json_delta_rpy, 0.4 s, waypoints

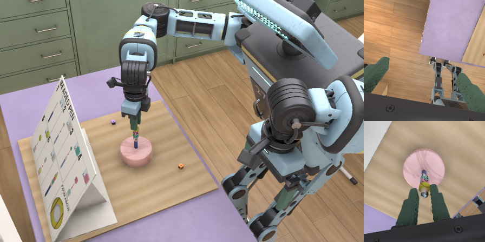R 523 -159 170, 1 1 -100, -67 -74 -1, 20. L 441 351 456, 0 0 -100, 0 -100 0, 110. Base. Camera 839 694 1109, -35 -61 -71, -90 44 6

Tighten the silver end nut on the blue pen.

{"right": {"position": {"x": -0.1, "y": 0.1, "z": 0.2}, "rotation": {"roll": -0.5, "pitch": -0.1, "yaw": 44.0}, "grip": 0.00}, "left": {"position": {"x": -0.1, "y": 0.0, "z": 0.5}}, "base": {"forward": -0.1, "left": -0.1, "turn_left": 0.0}}
